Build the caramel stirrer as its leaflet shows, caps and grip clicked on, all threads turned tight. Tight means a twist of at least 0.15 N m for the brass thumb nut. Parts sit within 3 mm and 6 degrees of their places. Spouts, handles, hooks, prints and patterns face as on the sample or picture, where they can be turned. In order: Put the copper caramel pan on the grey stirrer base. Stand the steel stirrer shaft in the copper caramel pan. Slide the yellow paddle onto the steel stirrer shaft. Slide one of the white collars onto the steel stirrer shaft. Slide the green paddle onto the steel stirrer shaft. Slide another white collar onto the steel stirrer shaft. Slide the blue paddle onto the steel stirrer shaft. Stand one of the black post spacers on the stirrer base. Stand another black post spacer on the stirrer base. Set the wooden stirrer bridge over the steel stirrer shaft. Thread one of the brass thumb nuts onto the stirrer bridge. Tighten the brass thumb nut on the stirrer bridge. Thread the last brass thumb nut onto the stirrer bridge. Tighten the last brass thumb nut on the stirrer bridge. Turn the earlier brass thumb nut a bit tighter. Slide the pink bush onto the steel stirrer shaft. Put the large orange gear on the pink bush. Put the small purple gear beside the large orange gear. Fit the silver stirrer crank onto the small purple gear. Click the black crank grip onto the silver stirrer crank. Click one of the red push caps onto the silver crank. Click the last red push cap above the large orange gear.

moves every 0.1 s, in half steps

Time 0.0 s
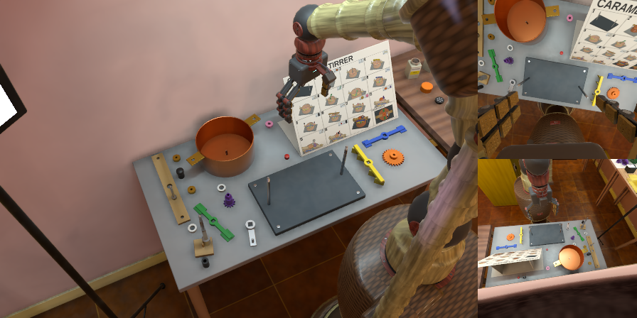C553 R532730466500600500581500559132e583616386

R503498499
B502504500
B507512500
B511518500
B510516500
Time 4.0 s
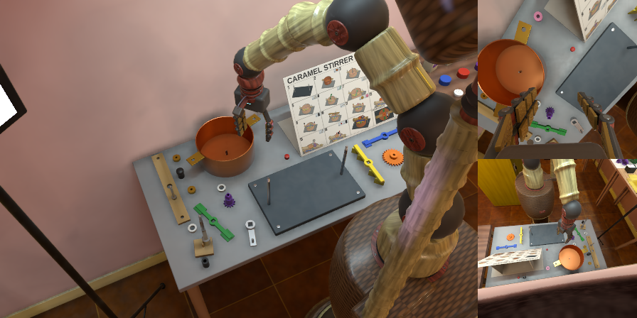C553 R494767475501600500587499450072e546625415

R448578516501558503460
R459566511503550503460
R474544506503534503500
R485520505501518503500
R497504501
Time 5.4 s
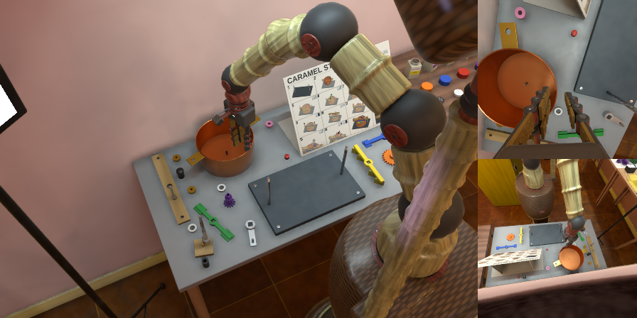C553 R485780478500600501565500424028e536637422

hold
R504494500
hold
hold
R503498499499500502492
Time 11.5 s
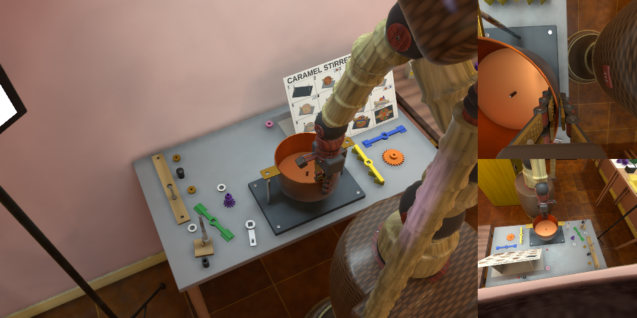C553 R544782431501600498539497408006e567617397

hold
R504496500
R504502500507500503500
R504510500
R504514500507498503500
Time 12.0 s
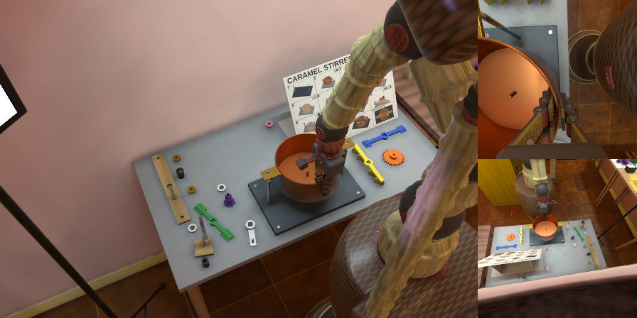C553 R545784431501600499539498408006e566618399

R504516502
R502518501
R503528497
R505536498
R504538500
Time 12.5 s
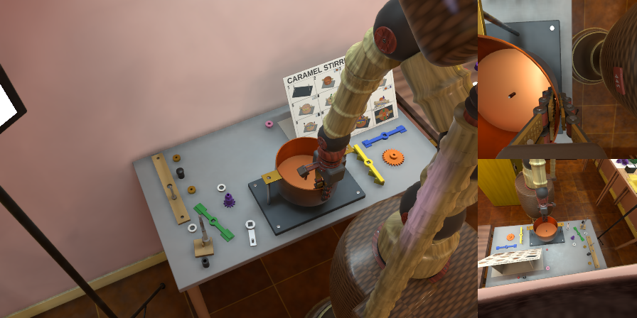C553 R545790431498600502540502408006e563623403

R501536503
R502526505
R501516503
R501512503
R501508503
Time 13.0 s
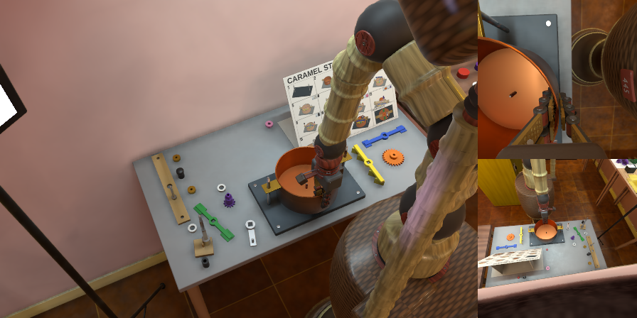C553 R545800431501600499540499408006e558630411

R501502503
R501500503
hold
hold
hold
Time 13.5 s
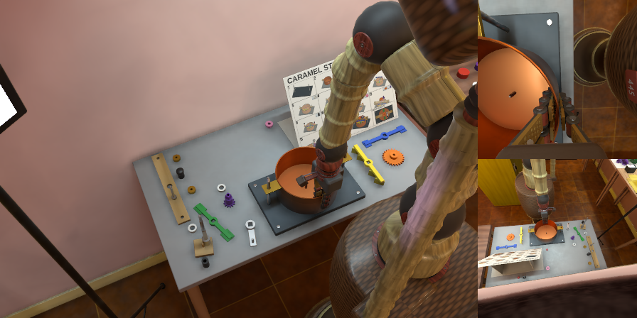C553 R545802431500600501540501408005e558631412

R502492501500500500500
hold
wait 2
R503492499
hold
hold
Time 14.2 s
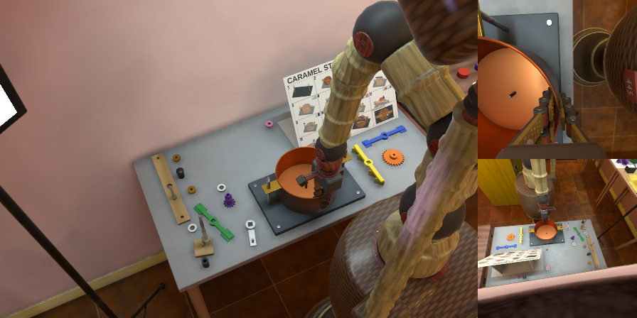C553 R545801431500600501540501408005e558630411

hold
R503492499500500500500
hold
hold
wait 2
R503500499502500501516
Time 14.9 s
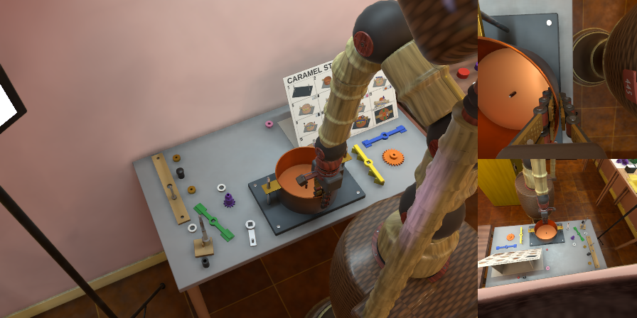C553 R545801431500600500540500408005e558630411

hold
hold
hold
hold
hold
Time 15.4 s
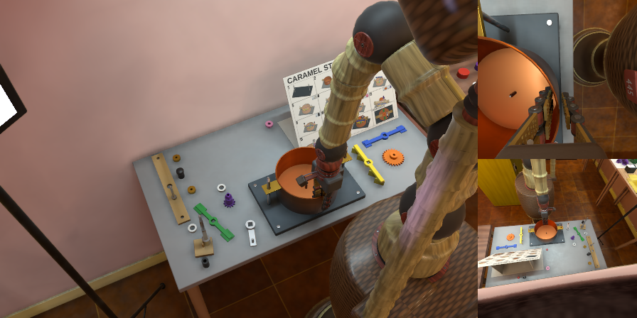C553 R545801431500600501540501408017e558630411

hold
hold
hold
hold
R502480501
R501458503
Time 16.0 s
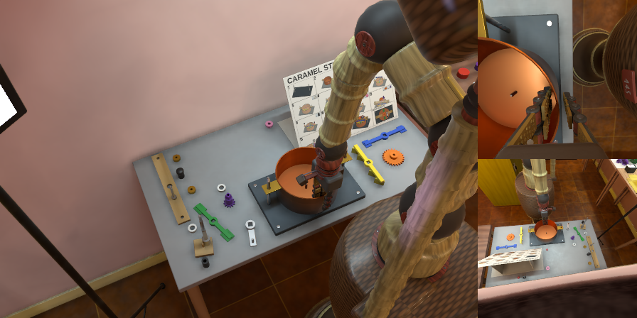C553 R545799431500600501540501408022e559629410

R501424503
R499402497
R481404494498498499500
R460422488496494498509
R429448484498488499500
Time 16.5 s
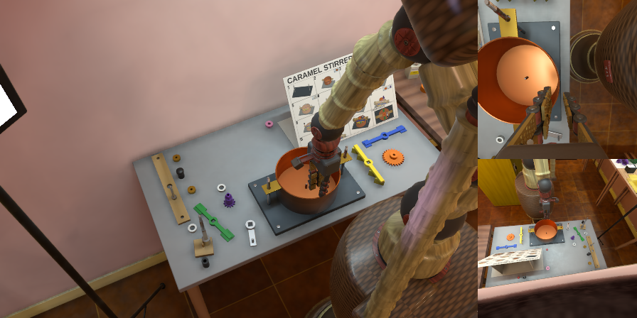C553 R541778429500600501542501409022e568615393

R405466479498484499500
R394476474497482501500
R392476473499482502500
R395476470499482502500
R395474470497482501500
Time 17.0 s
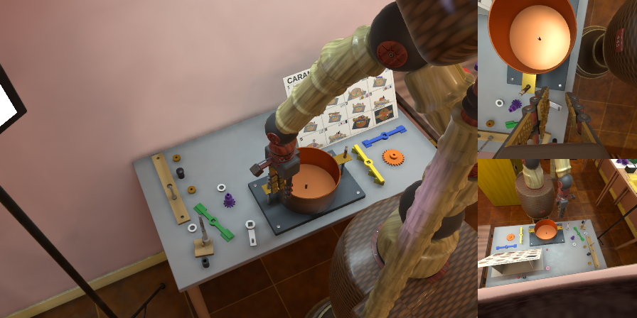C553 R510771422501600501557500418031e559614388

R394476470497482503500
R393476471497482503500
R392476473499482502500
R393476471499480502500
R393478471499480502500
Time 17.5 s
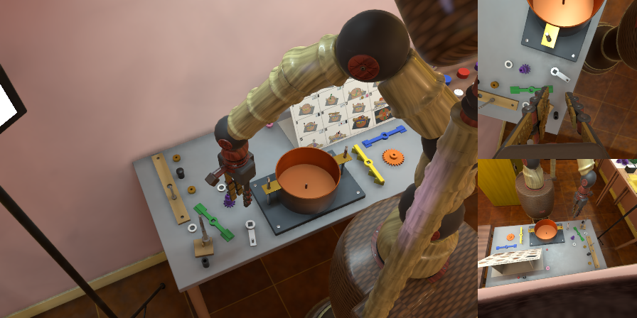C553 R484765416501600501569500427031e546617386

R395480472499482502500
R395484472498482504500
R401492473498484504500
R424498480499488502500
R453502487499492502500
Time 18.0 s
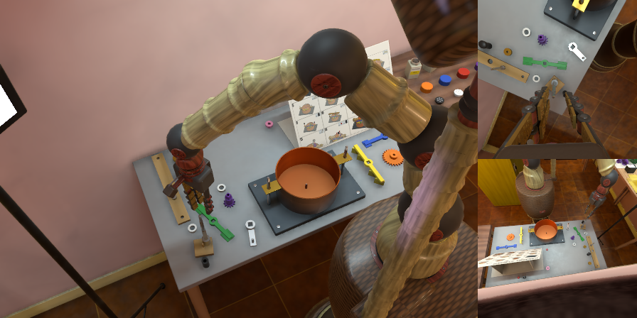C553 R457763409501600501579500439031e531623384

R481502494
R499498497499498502500
hold
hold
hold
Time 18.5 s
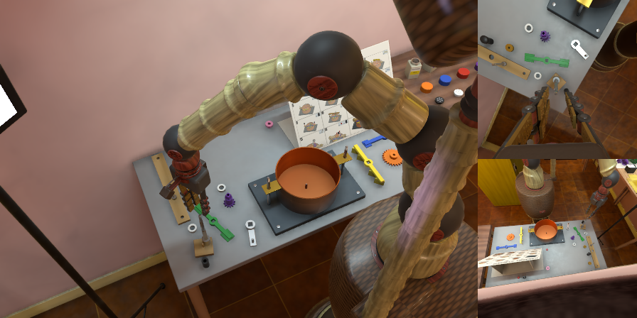C553 R454763408500600500580500440031e530624384

R500498500
hold
hold
hold
R503506499500500500490
R501520498
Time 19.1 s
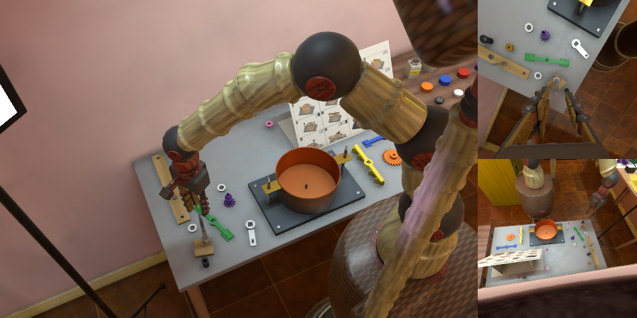C553 R454764408500600500580500440031e529624385

R499542497
R501558498
R503570499
R503570499
R503560499
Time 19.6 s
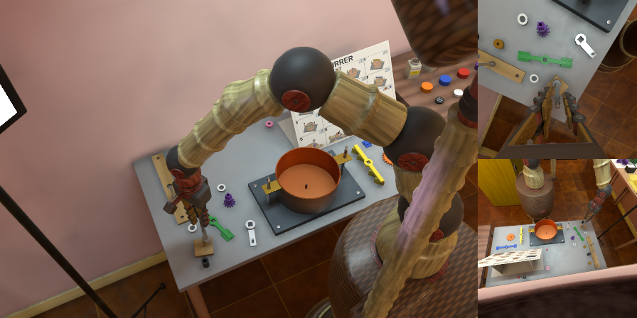C553 R453780408501600500580499440021e520633387

R504548500
R505530498
R504512500
R503502499
hold
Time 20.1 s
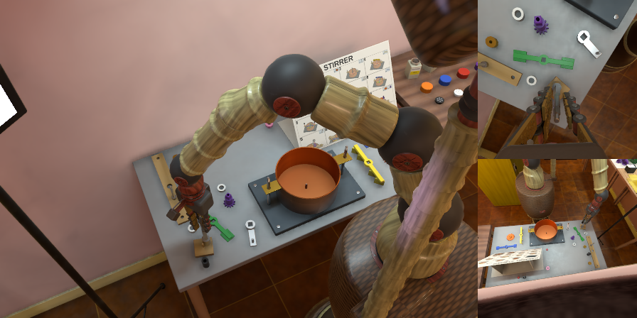C553 R454789408501600500580500440021e517637388

hold
R502496501499500502486
hold
R504496500
hold
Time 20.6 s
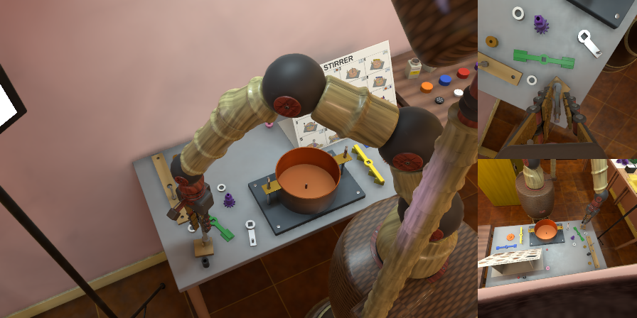C553 R454788408500600500580500440020e517637388

hold
hold
hold
hold
hold
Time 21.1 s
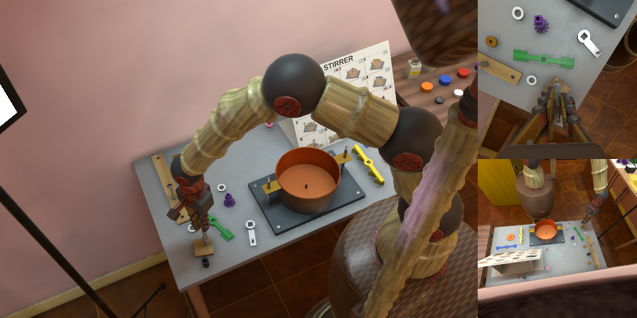C553 R454788408500600500580500440009e517637388

R503496499500500500496
hold
hold
hold
hold
hold
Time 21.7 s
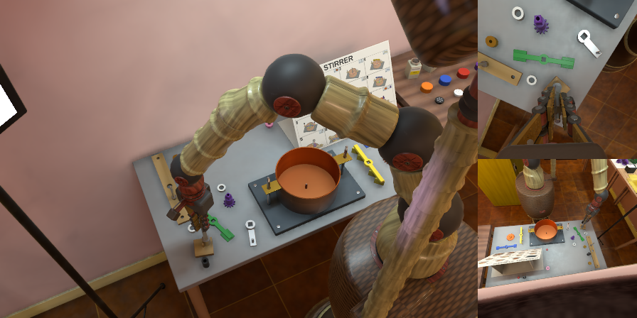C553 R453788408500600500580500440009e517637388

R504482500
R506464502
R514440508
R530424517
R551422529
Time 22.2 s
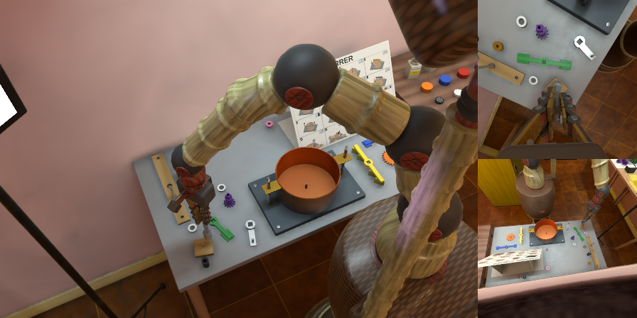C553 R456778409500600500580500440009e524630387

R567428538
R578434543
R579436545501498498500
R579438545
R579438545
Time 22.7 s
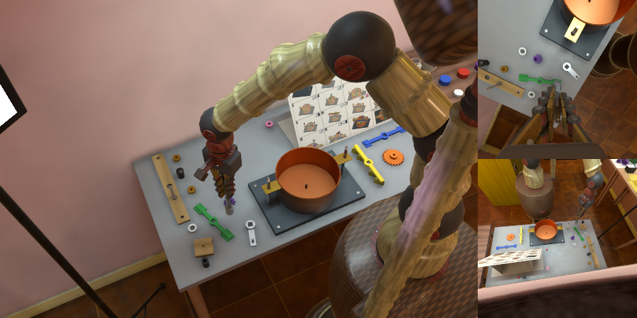C553 R476761421499600500581500441009e544618388

R579438545
R581436546
R581440546
R582446547501498498500
R586464548
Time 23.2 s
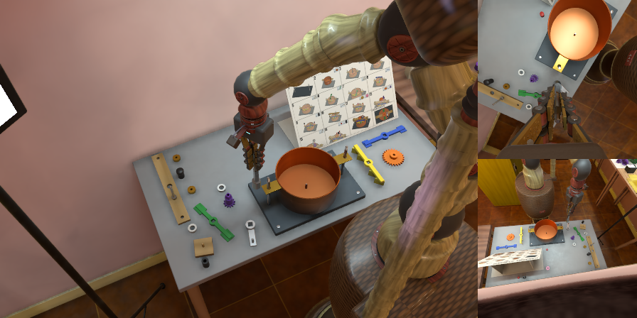C553 R497746433499600500581500441009e563609385

R587482551
R584510549
R580534548
R573556543
R569570537503498499500
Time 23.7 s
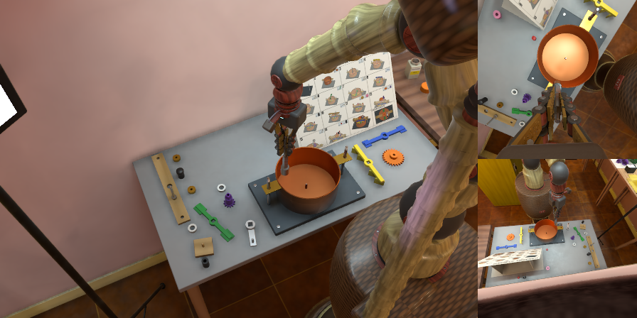C553 R519751446500600499581500442009e569610389

R567574536
R567574536
R564574535
R554568531
R537552520
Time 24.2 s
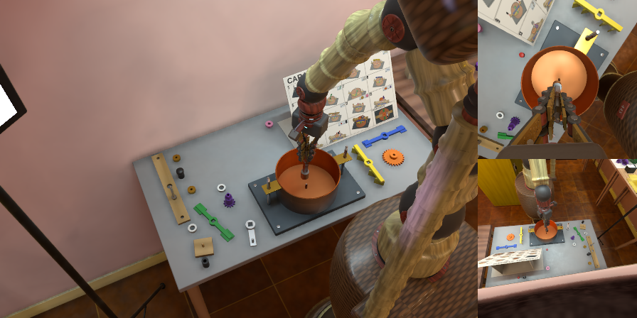C553 R535772455500600500582500442009e566617403

R521532511
R509514504
hold
hold
hold
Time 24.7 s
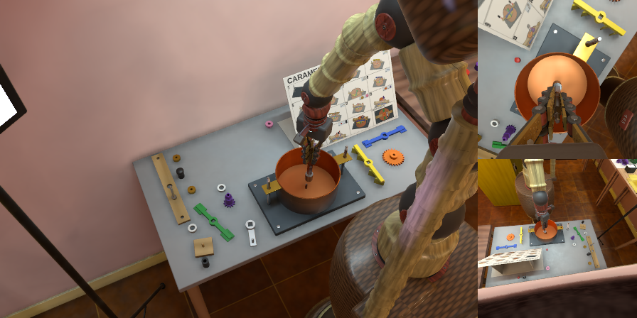C553 R538777456500600501582500442009e565619407

hold
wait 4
R502498496
R499500493
R497500492
R497500492
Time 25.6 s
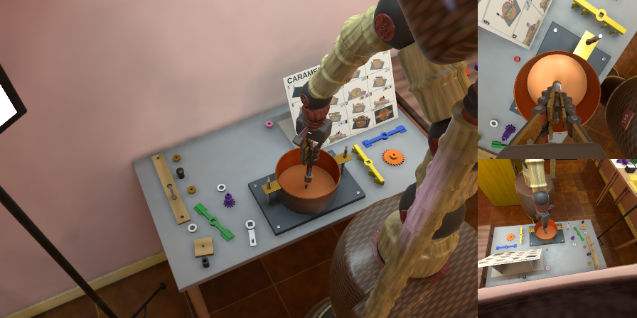C553 R537778456500600501582500442009e565620407

R497502490
R497504490
R499502493
R500502496
R500504496
